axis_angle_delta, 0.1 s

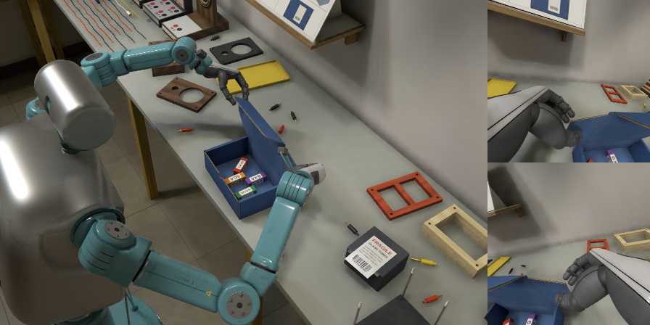R 648 -180 969, 6 79 -61, 96 -21 -17, 27, tips 15 26 124, 21 68 125, 4 67 125. L 662 166 968, -2 -79 -61, -98 -11 18, 27, tips 15 -26 125, 21 -68 125, 4 -67 126. Base. Camera 46 -939 1969, 35 61 -71, 86 -50 -1

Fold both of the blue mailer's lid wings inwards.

right position: 0.0 1.0 -0.3; rotation: 0.37 0.14 -0.92 0.2; gripper: 1.9; thumb: 0.0 0.4 0.0; index: 0.0 -0.5 0.0; middle: 0.0 -0.5 0.0
left position: 0.0 -1.0 -0.2; rotation: 0.01 -0.12 0.99 0.4; gripper: 1.8; thumb: 0.0 -0.4 0.0; index: 0.0 0.5 0.0; middle: 0.0 0.6 0.0
base: 0.0 0.0 0.0
